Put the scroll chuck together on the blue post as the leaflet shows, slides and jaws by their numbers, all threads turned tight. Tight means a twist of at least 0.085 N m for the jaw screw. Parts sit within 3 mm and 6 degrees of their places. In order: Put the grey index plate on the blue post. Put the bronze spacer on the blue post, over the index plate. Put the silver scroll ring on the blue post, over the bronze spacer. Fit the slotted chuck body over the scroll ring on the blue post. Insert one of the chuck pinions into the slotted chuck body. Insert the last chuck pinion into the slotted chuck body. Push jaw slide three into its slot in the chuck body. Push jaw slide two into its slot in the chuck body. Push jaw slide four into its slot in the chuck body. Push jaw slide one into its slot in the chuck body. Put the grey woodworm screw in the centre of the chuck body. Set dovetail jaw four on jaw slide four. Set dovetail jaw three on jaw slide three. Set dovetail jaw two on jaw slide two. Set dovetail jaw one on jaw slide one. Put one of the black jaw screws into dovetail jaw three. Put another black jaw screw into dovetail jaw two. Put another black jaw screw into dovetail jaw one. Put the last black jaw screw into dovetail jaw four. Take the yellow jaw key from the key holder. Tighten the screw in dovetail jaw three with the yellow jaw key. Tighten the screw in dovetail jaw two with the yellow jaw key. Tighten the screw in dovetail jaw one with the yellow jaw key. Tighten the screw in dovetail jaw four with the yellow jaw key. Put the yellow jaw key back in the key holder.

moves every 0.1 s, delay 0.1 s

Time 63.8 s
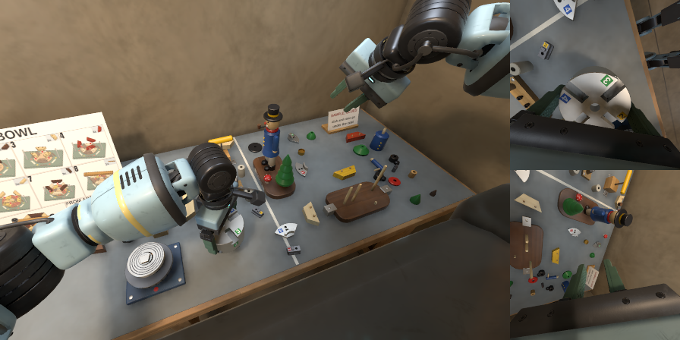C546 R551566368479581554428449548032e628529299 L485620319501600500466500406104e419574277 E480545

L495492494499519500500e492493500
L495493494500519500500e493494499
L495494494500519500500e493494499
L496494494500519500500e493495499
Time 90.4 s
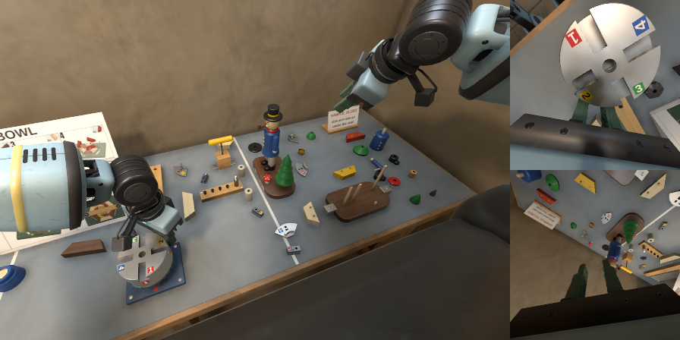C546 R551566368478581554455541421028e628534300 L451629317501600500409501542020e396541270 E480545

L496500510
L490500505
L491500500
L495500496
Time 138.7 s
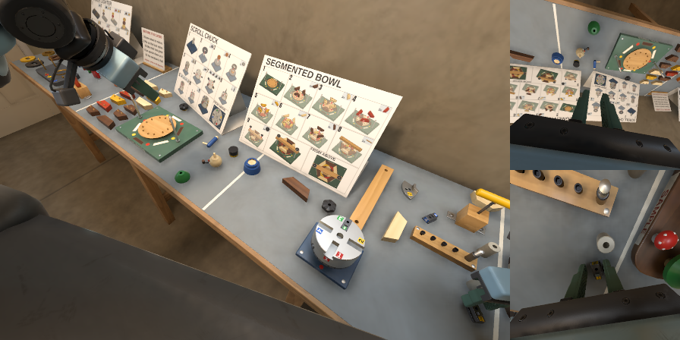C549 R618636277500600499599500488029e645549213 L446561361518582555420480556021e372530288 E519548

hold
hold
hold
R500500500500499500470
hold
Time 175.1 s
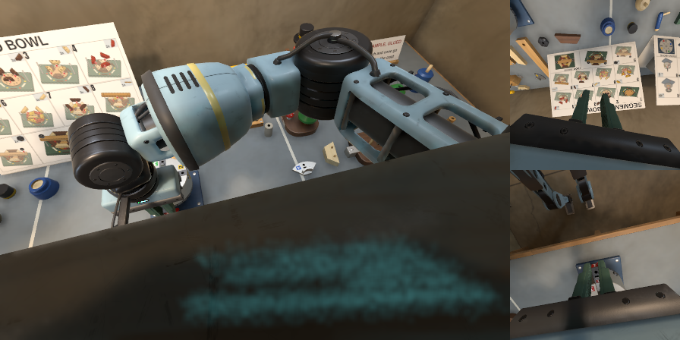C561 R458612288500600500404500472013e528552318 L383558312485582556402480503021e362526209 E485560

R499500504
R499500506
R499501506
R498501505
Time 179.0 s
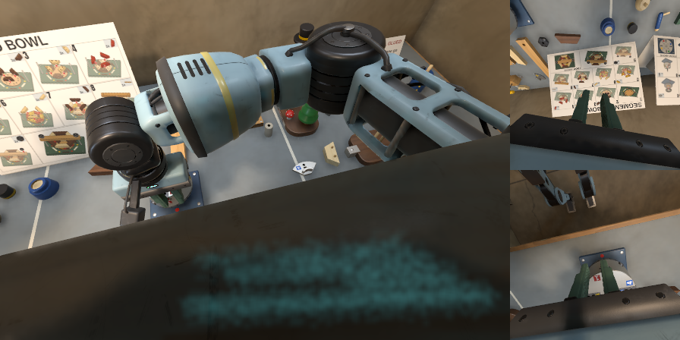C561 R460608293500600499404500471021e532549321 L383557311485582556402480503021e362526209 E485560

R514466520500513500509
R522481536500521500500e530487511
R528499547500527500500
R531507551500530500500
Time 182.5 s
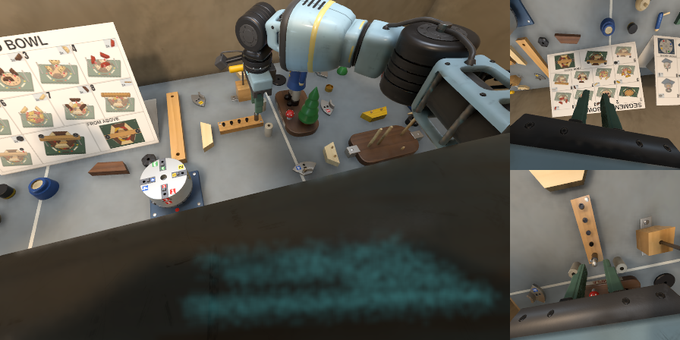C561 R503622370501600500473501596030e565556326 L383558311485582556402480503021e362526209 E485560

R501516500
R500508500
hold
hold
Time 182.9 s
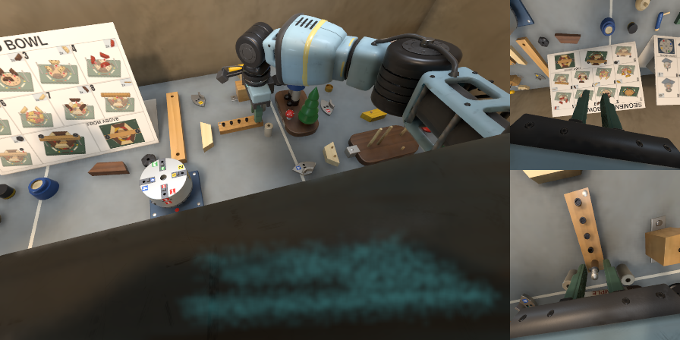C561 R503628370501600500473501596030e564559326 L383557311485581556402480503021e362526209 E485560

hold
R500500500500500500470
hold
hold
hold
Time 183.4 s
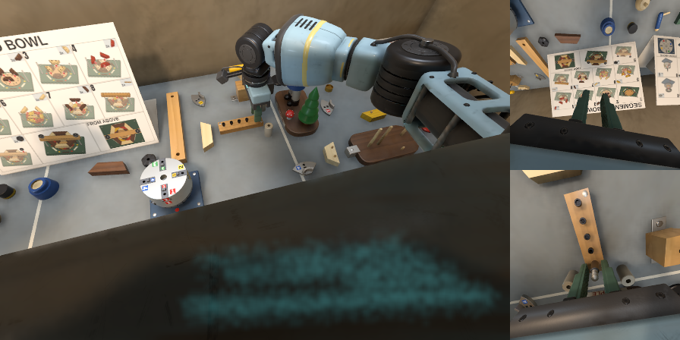C561 R503628370501600500473500596013e564559326 L383557311485582556402480503021e362526209 E485560

hold
hold
R500485500e503489502
R499470498
R490463489500497500500
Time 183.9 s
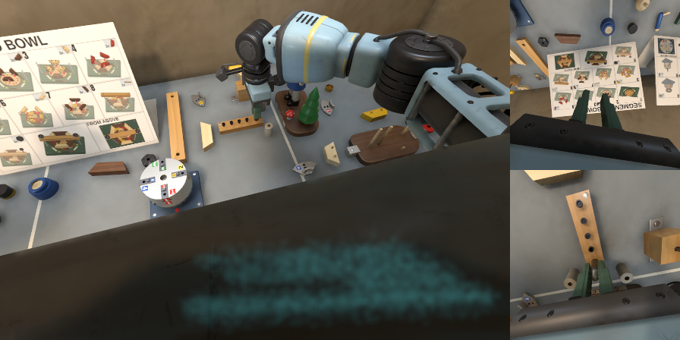C561 R503622370501600500473500596012e565555327 L383557311485581556402480503021e362526209 E485560

R481467476500494500500
R473473467500492500500
R469480462500491500500
R466483461499491499500e482491500
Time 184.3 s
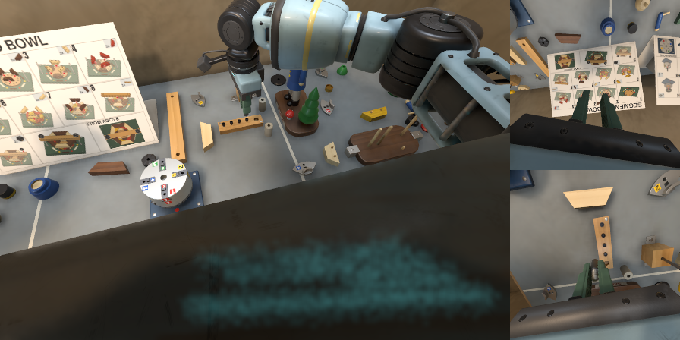C561 R493610357501600501462500593012e563550327 L383558311485582556402480503021e362526209 E485560

R466483461499490500500e479489500
R466484460500490500500
R467484460500490500500
R467483460500490500500
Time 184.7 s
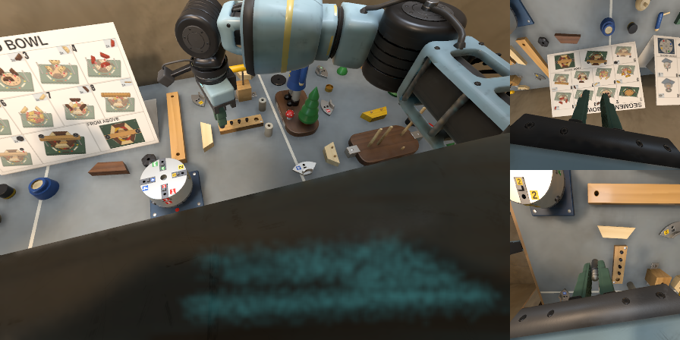C561 R478603340501600501449500586012e553546327 L383558311485582556402480503021e362526209 E485560

R467483460500491500500
R466483460500491500500
R466483460499490500500e467489492
R466485460499490500500e466489490
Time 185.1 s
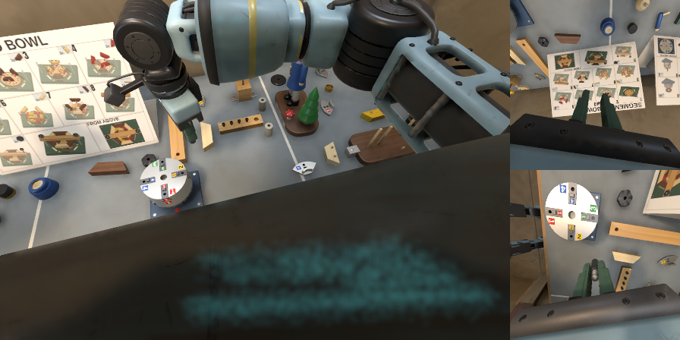C561 R464596322501600501437500578012e540543324 L383557311485582556402480503021e362526209 E485560

R468489461500491500500e467493488
R474503469500492501500e474501488
R482516479500494501500e482508491
R491521489
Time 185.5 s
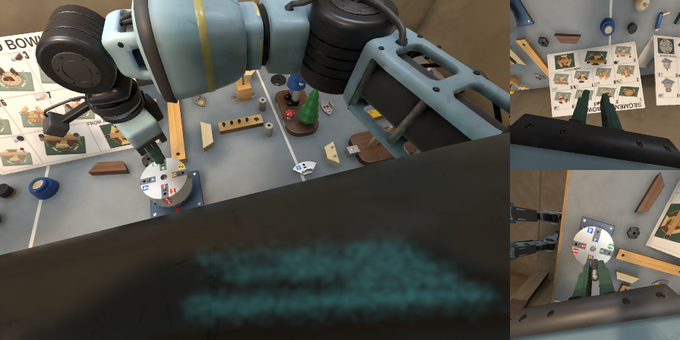C560 R453596309501600501428500570012e528543319 L383558312485581556402480503021e362526209 E485560

R497517496
R500508500
hold
hold
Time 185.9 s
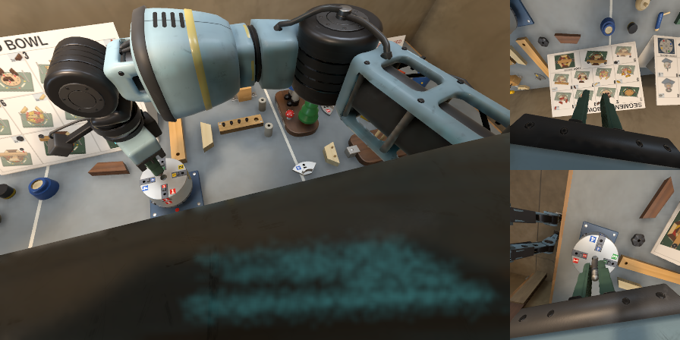C561 R452601308500600501428500569012e528545319 L383558312485582556402480503021e362526209 E485560

hold
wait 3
R500501501
R500503501
R501505500
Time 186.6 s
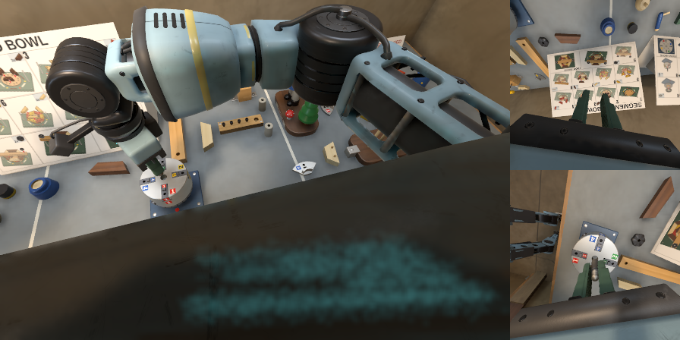C561 R452602308500600500428500569012e528546319 L383558312485582556402480503021e362526209 E485560

R501505500
R500505501
R500505501
R500505500
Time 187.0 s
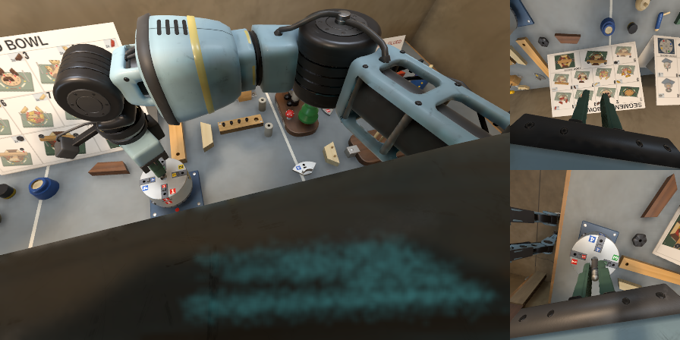C561 R452604308500600500428500569012e528547319 L383558312485582556402480503021e362526209 E485560

R501505500
R500505500
R500505500
R500505500
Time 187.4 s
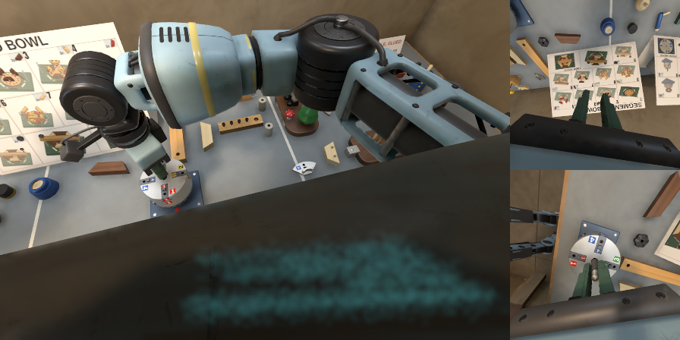C561 R452606308500600500428500569012e528548319 L383558312485582556402480503021e362526209 E485560

R500506500
R500506500
R500505500
R500505500
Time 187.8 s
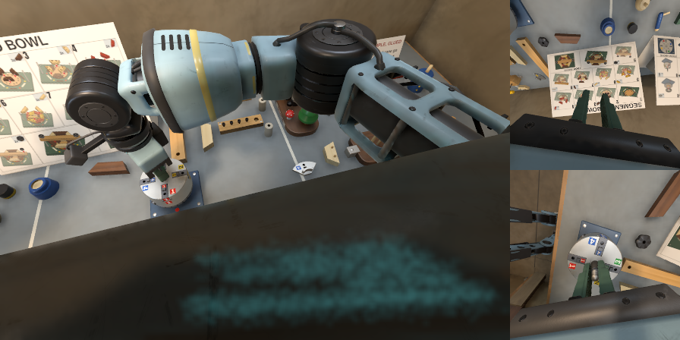C561 R452608308500600500428500569012e528550319 L383558312485582556402480503021e362526209 E485560

R500505500
R500504501
R500500500
hold
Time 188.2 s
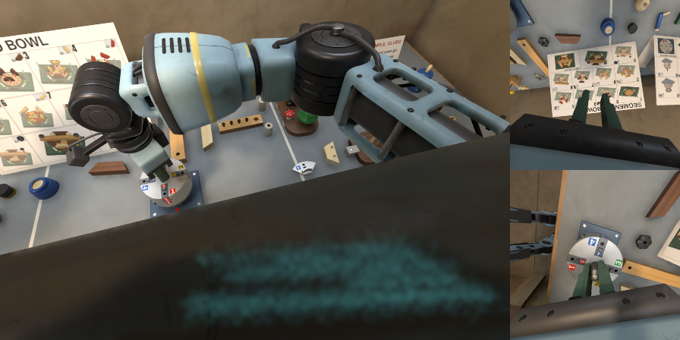C560 R452609308500600500428500569012e528550319 L383558312485582556402480503021e362526209 E485560

hold
hold
hold
hold
R500500500500500500511
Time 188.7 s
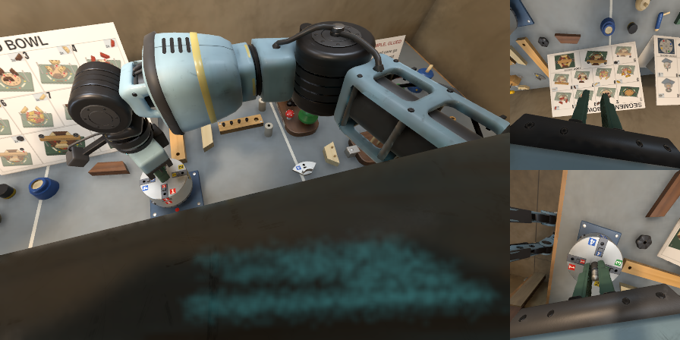C561 R452609308500600501428500569013e528550319 L383558312485582556402480503021e362526209 E485560

hold
hold
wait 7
R501486500
R502472500
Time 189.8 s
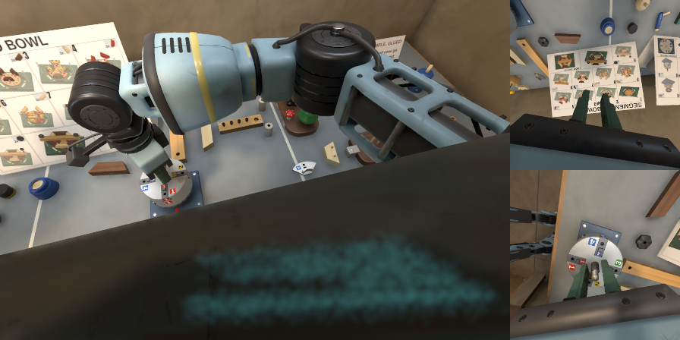C561 R452608308501600500428500569023e528549319 L383558312485582556402480503021e362526209 E485560

R510467502500502500500
R522472504500503499500
R536487508500505499500
R546503510500508500500e544500515
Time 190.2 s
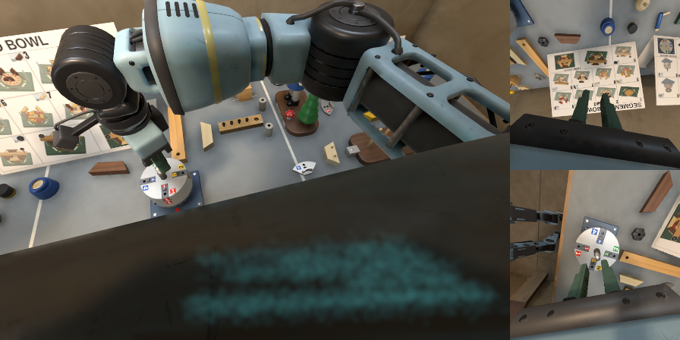C560 R459596309501600501430500572023e537544323 L383558312485581556402480503021e362526209 E485560

R551512511500509500500
R551512510500508500500
R550513510499508500500
R550512510499508499500
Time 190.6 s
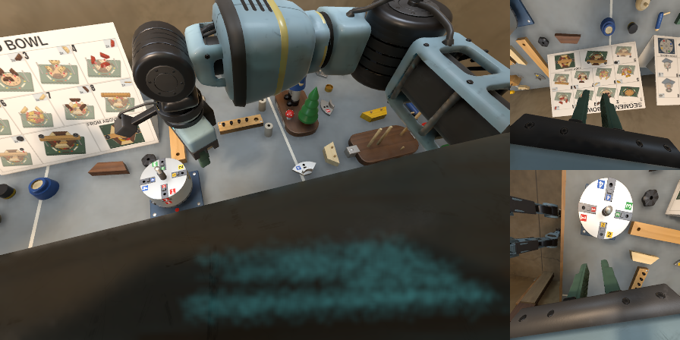C561 R480600314500600501440499580023e559547327 L383558312485582556402480503021e362526209 E485560

R551512510500508499500e551504499
R551512510500508500500e551502496
R550512511500508500500
R550513510500508499500
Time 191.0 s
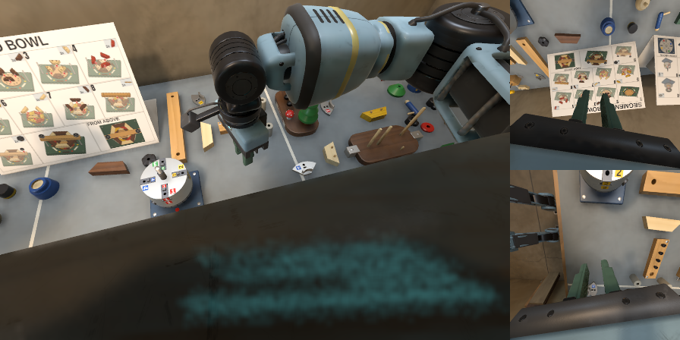C561 R502605319500600501450500587023e581549326 L383558312485582556402480503021e362526209 E485560

R551512510500508499500 L500499500
R551512510500508500500
R550512511500508500500e548500478
R549512510500508500500e543498477
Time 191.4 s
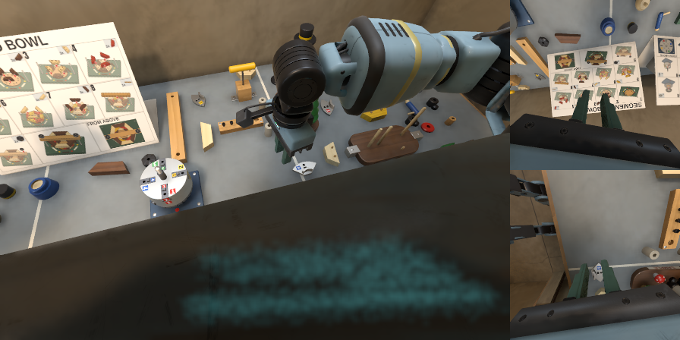C561 R524611323500600501461499592023e603550318 L383557311485581556402480503021e362526209 E485560

R542512509500507500500
R534513507499505499500
R520512504500503499500
R509512502
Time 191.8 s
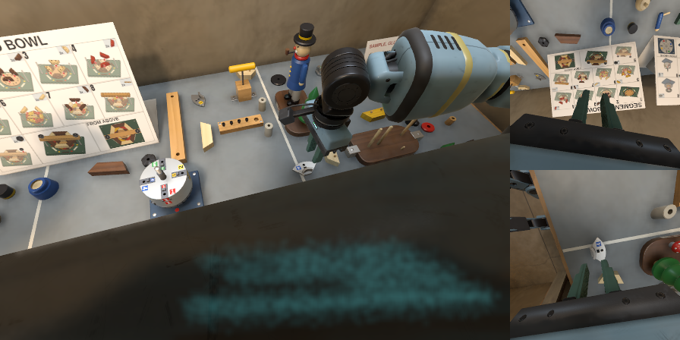C561 R541616327501600500469500595023e615551311 L383557311485581556402480503021e362526209 E485560

R502508501
hold
hold
hold
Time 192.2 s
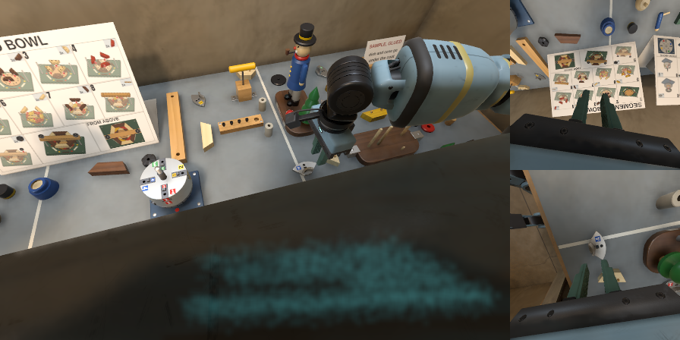C561 R542619327501600500470500595023e616552310 L383557311485582556402480503021e362526209 E485560

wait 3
R495510498500500501500
R491521497
R491526497499500501500
R492523498
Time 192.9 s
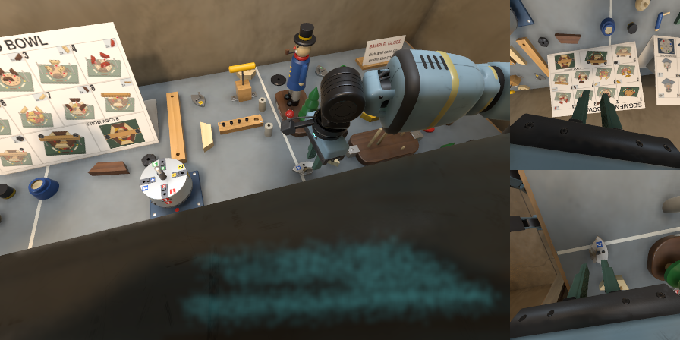C561 R539626326500600500470500595023e613555311 L383557311485582556402480503021e362526209 E485560

R495518499
R498512500
R500506499
hold
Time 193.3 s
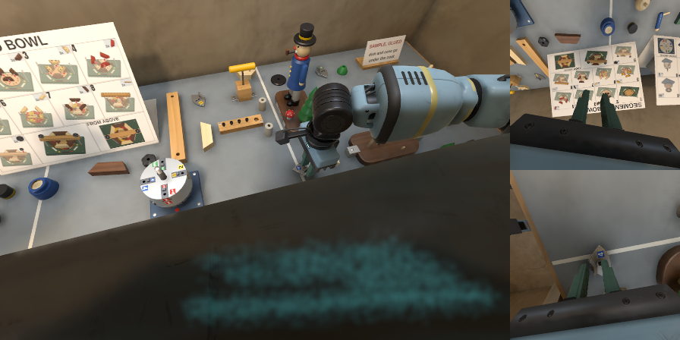C561 R538632325500600500470500595023e612558312 L383557311485582556402480503021e362526209 E485560

hold
hold
R500500501500500500476
hold
R500500500
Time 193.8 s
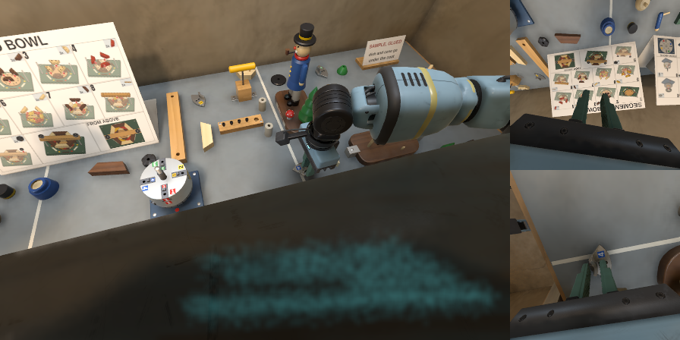C561 R538632325500600500470500595008e612558312 L383557311485582556402480503021e362526209 E485560

hold
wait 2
R500484500e502489501
R498468500500499500500
R488460504500496500500
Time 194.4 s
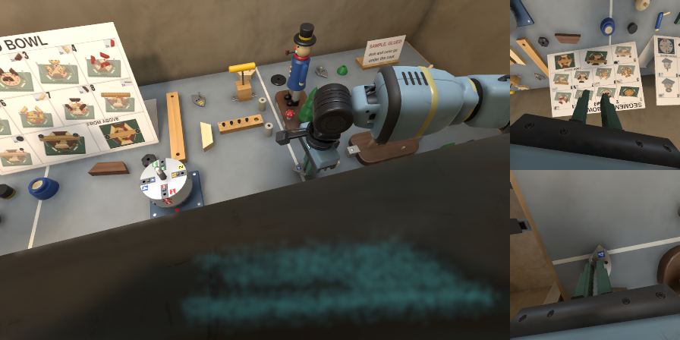C561 R538627326500600500470500595008e612555312 L383557311485581556402480503021e362526209 E485560

R475462507500492500500
R461469512500487500500
R452477515500484500500
R448481515500483500500e450491523
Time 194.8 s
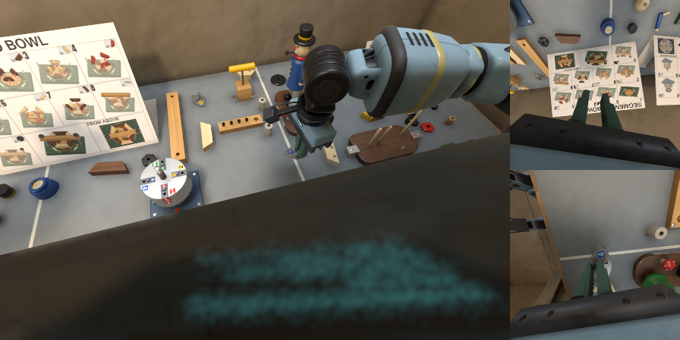C561 R523612330500600499453501588008e599551320 L383558312485582556402480503021e362526209 E485560

R448481515500482500500e449489519
R449482515500482500500e449490515
R449482516501483500500e450491511
R449482516501483500500e449491508
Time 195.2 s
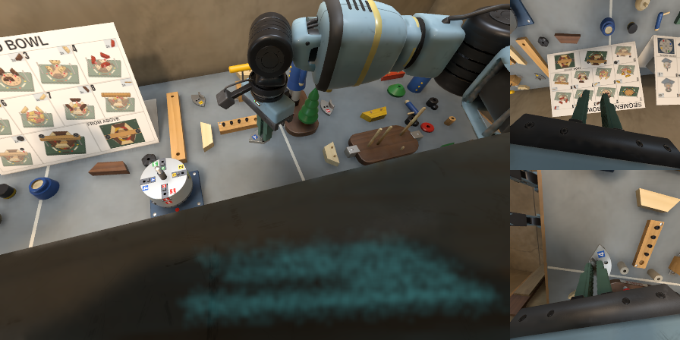C561 R500604337501600499432501573008e576547327 L383558312485582556402480503021e362526209 E485560

R449481515500483501500e448490504
R449482515500483501500
R450482515501483501500
R455485514501485500500
